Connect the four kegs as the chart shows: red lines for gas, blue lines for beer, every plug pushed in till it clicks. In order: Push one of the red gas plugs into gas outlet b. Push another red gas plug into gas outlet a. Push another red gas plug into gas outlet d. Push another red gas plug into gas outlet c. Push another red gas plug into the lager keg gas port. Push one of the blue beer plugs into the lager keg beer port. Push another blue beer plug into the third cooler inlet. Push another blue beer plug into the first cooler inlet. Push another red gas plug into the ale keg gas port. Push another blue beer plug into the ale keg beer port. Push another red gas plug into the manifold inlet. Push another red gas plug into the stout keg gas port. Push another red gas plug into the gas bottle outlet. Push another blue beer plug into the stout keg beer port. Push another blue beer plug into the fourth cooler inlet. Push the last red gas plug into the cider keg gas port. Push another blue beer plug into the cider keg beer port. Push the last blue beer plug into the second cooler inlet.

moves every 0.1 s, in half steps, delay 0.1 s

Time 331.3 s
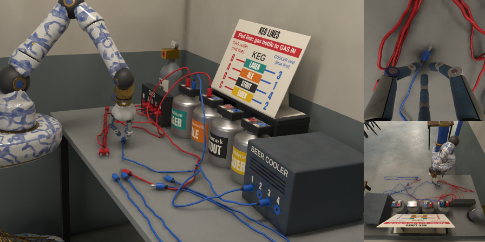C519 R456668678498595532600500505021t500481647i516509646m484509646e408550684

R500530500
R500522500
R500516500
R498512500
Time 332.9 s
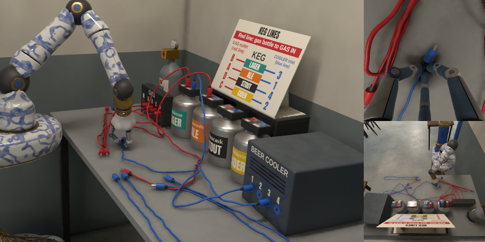C519 R456677678498595531600500506010t500486646i511507647m491507645e413555685

Ri496497500m501498502
Rt500506500i495496500m502497501
Rt500501499i494496499
Ri493495498m499499500
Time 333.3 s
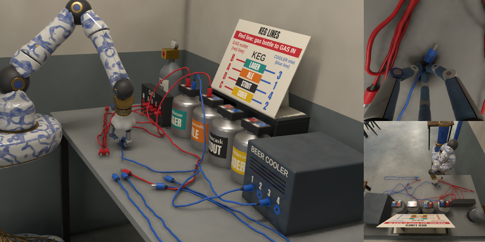C519 R456677678498595532600501506006t500487648i509506648m493506646e413554685

Ri492494498
Rt500504499i496496498m501498500
Rt500507498i493494495m505496498
Rt500510496i489492492m509493495
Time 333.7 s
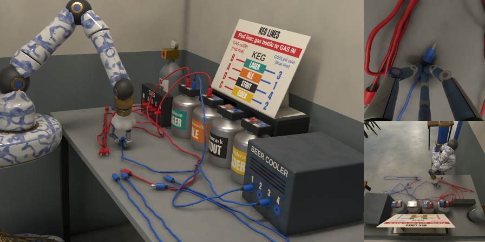C519 R456677678498595532600500506004t500486647i505504649m493505646e413555685

Rt500511495i488491491m510493494
R501508504t500511495i488491491
R502500502
R502490502
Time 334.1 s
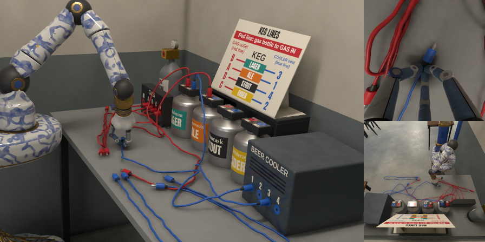C519 R456677678497595531600501506003t500487647i505505648m494505646e413555685

R500466500
R499444496t500508497i491493494m506495496
R500430490t500506498i494495496m503496498
R501428486t500507497i493494495m505496497
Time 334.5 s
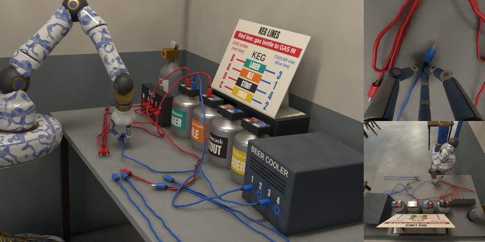C519 R456671678498595532600500506003t500487647i505505648m494505646e409551684

R500444488t500508497i492493494m506495496
R502464492t500509496i490492493m507494495
R501484496m508493495
R500494498t500507497i492493495m505495497
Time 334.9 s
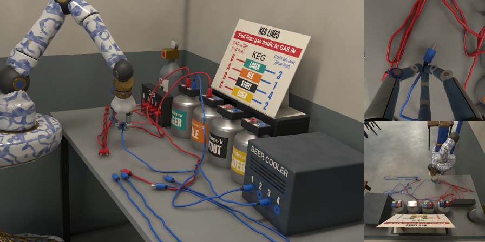C519 R456659676498595532600500506003t500487647i505505648m494505646e402545681

Rt500506498i494494496m504496498
hold
hold
Ri493494495
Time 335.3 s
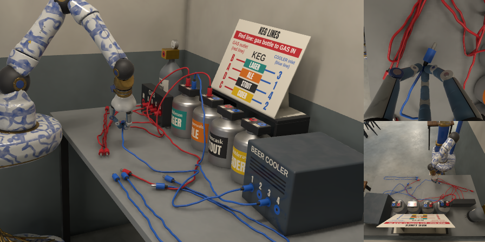C519 R456658675498595531600500506004t500487648i506505648m494506646e402545681

R500498500
R502488500
R508472500500498498500
R525450499501484494500
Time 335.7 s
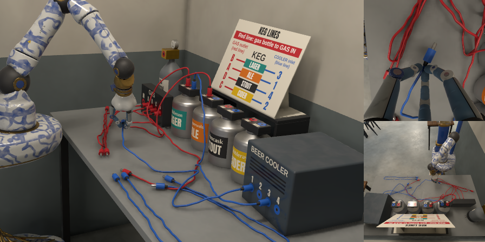C519 R457656675498595532600500506004t500487648i506505648m494506647e401544681

R545432499502468490500
R564424495501450484500
R575424491501434476500t500507497i492493495m506495497
R575426484503424466500t500508496i491492494m507494496
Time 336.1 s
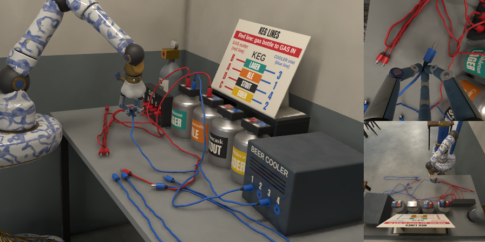C519 R465644675498595532596493527004t500486648i506505648m494505647e400543678

R567428481505424456500t500509496i489492493m508494495
R559432479504428448500t500510495i488491492m509493494
R555436480504432442500t500511495i488491492m510493494
R553438482500436439500i487491491m510493493
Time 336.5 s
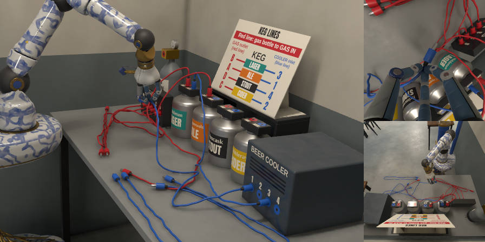C519 R480629671508593535563468571003t500487648i505505648m494505646e402542672

R552442484497442436500
R554446486493446433500
R557448491491450433500
R562452496487456432500
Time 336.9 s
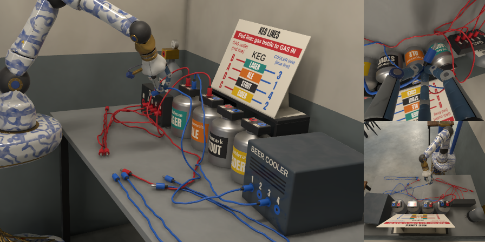C519 R492617668531585542508454588002t500487647i505505648m494505646e398538665

R567458503484462429500
R573462511482468427500
R582464517484476427500
R591470523491490435500
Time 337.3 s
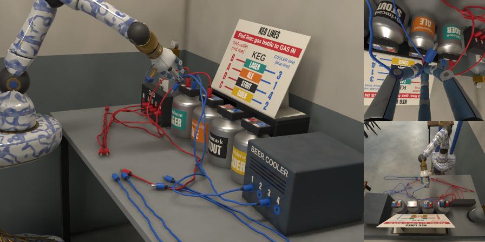C519 R507607669557568547461472588003t500487648i505505647m494505646e397538661

R597476526499502443500
R600486530508508453500
R598500532512512462500
R580524528511510476500
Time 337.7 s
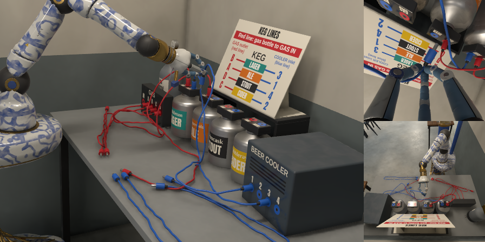C519 R530601675579539547452494587003t500487648i505505647m494504646e405542661

R553542519507506487500
R525540509504504493500
R509532504
R500518502
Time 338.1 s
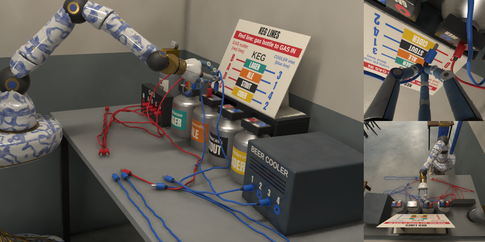C519 R540608678584530545454495589002t500487648i505505647m494504646e416550663

Rt500509496i491492494m507495496
Rt500506497i494494496m505497498
hold
hold
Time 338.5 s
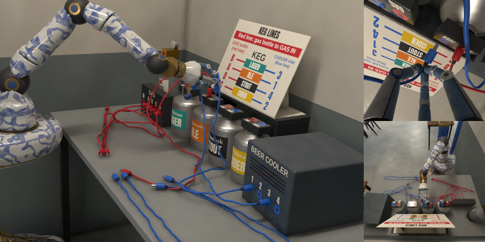C519 R540609678584529545455494589003t500486648i505505648m494504646e417551664

hold
Rm505497497
hold
hold
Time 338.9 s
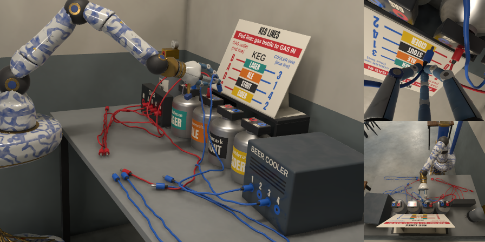C519 R540609678584530545455494589003t500486648i505504648m494504646e417551664

hold
hold
hold
hold
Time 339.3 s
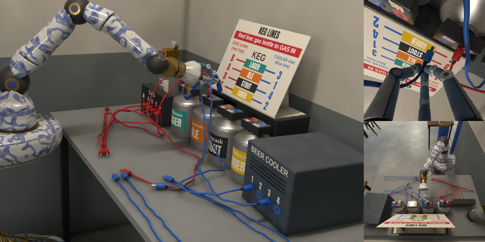C519 R540609678584530545455494589003t500486648i505504648m494504646e417551664

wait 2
R501498506495500505500
R502498511492500511500
R503496515486500518500t500508497
R503496515481500523500t500507497
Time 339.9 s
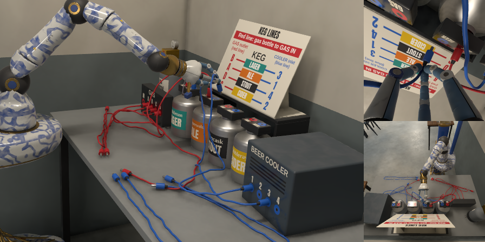C519 R540609679584532544455495589003t500486648i505504648m494504646e416550664

R503496515479500524500
R504496513479500524500t500508496i491494494m507495496
R504500513479500524500i491495495
R504500513481500523500i492495495
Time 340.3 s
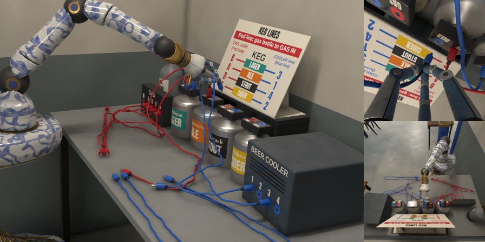C519 R540609682576553538455500589002t500487648i505503647m494505646e416551668

R502504511487502516500i491495495
R501506506492502509500i492496495
R499504504497500504500t500506497i494497496m505496497
hold
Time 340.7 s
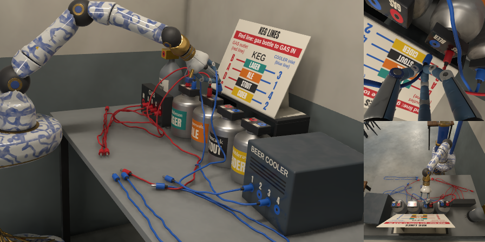C519 R541610684569565532455504589001t500487647i505502647m494505646e418554673

hold
Ri494497497
hold
hold
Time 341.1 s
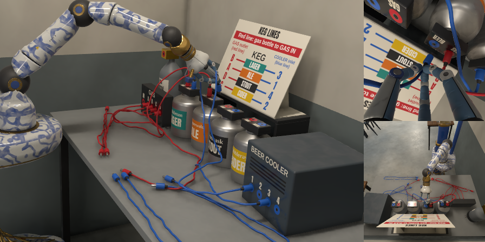C519 R541610685569565532455504589001t500487647i505502647m494505646e418554674

hold
R500500500495500503500
R500498500490500508500
R502498502483500513500
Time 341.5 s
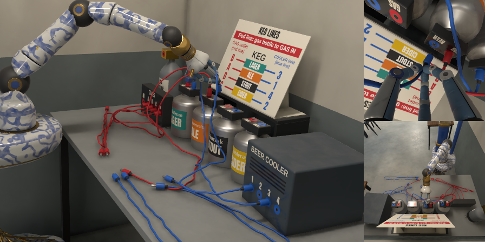C519 R541610684568566531455504589001t500487647i505502647m494505646e418554674

R502498502478500518500
R502498502478500520500t500507497i493496496
R502496502478500520500t500506497i494497496
R504496501478500520500i494497497
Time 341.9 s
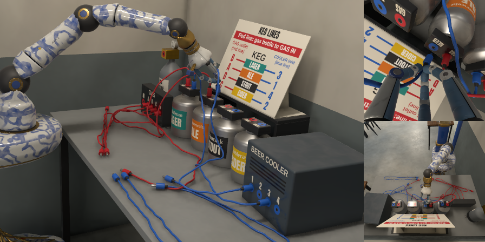C519 R541610685561576523454510588001t500487647i505502647m494505646e422560678

R502498500480500518500
R502502500485500511500t500507497i493496496m506496497
R500502500493500505500i494497496m505496497
hold
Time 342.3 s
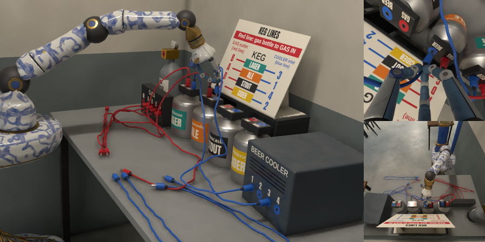C519 R541610684550586511452517586002t500487647i505502647m493505646e429569678

Rt500506497i494497497
hold
hold
R502502502500500502500
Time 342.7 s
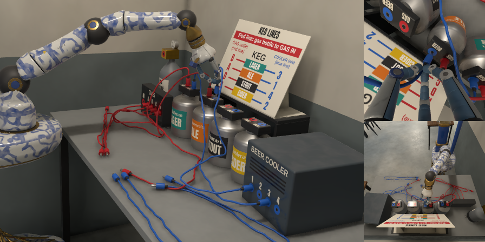C519 R541610684550586509452518586002t500487647i505501647m493505646e430570678

R502504502497500504500
R502508500
R500510498
R498510500
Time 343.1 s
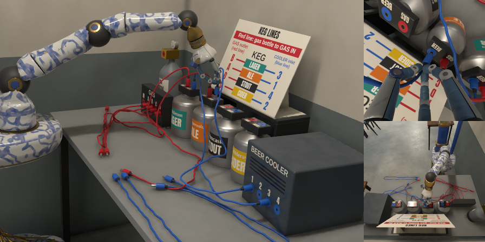C519 R541611685548587508452518586002t500487647i505501647m493505646e431572677

R500508500
R502508500t500507497i493497496m506496497
Rt500508496i491497495m507495496
Rt500509496i491496495m509495495
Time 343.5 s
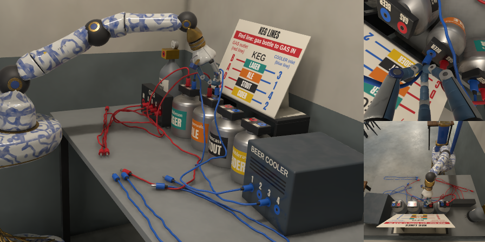C519 R541612684549587508452519586001t500487647i505501647m493504646e430571678

Rt500510496i490496494
R500504500t500511495i488495493m511494493
R500496500500500502500
R502488500499500504500
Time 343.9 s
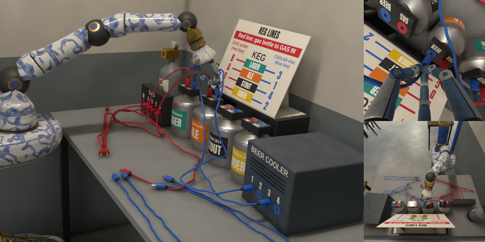C519 R541612684549587508452519586000t500488647i504501646m494504646e430571678

R500488500497500504500
R498494500497500504500t500507496i492496495m508495496
R498498502t500505498i495498497m505497498
hold
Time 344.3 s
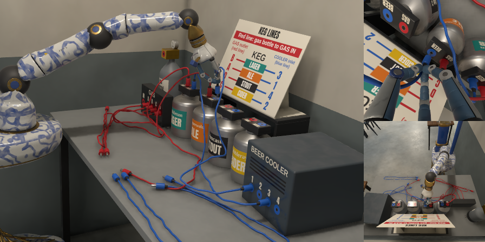C519 R541611685547588507452518586000t500488647i504501646m494504646e433574676

hold
hold
Ri494498497
hold
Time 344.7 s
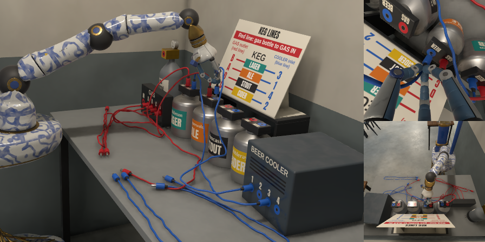C519 R541611685546589507451518585001t500487647i504501646m493505646e433574675

R498502498500500502500
R498506498502500502500
R500510498
R500510500m505496497
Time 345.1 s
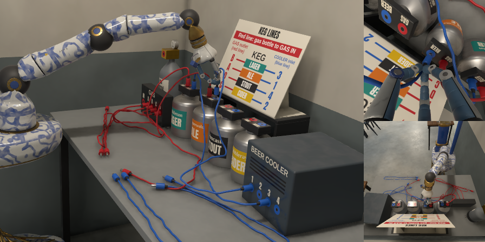C519 R541612684545589508451517586001t500487647i504501647m493505646e433575675

R500508500
R500506500
hold
Rt500506497
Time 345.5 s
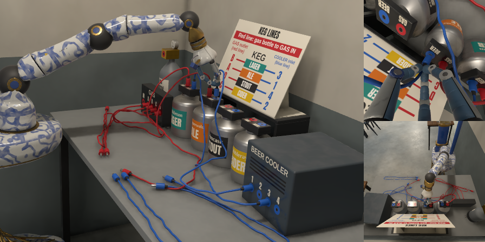C519 R541613684545589508451517586001t500487647i504501647m493504646e433574676

Rt500507496i493497496m507495496
R500502500t500508496i491496495m508495495
Rt500509496i490495494m509494495
R500506500t500510495i489495493m510494494
R500508498i488495493m511493494
R500510498t500510495
R500512500
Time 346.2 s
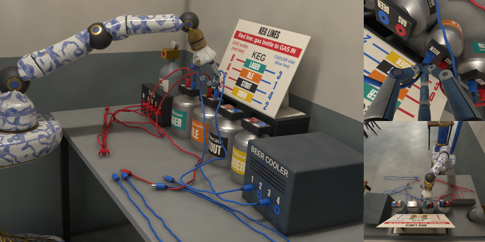C519 R541614684545589508451517586000t500488647i504501646m494504646e433574676

R502514500
R502512500t500509496i490495494m510494494
R500514500t500510495i489495493m511494493
R500516500t500507497i492497496m508496496
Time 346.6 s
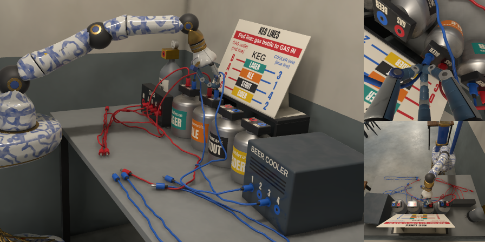C519 R541615684546589508451517586000t500488647i504500646m493503646e432574677

R502518500i493498496m507496496
R502520500i492497496m508496496
R502520500t500508496i492497495m510495495
R502520500t500506497i494498497m509497496
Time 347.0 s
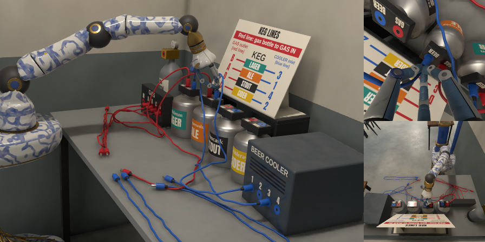C519 R540616684546588508451518586000t500488647i502499645m492503646e432573678

R502522500
R502522500
R504522499
R504518499
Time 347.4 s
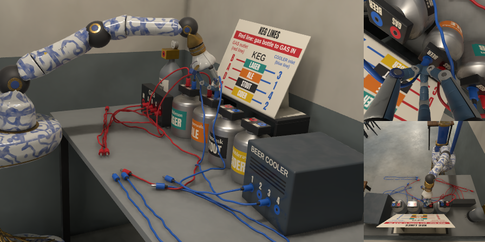C519 R540618684546589508451518586000t500489646i501499644m491505647e431573679

Ri496499498
hold
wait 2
R502512502
R499510506
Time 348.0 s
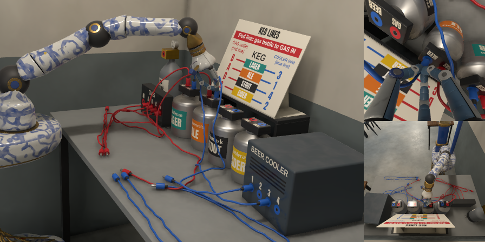C519 R540618684546588508451517586000t500488647i501499644m491505647e431573679

hold
R502514502
R502516502t500501500i499501503m501500500
R502518502t500503499i500502501m505498498
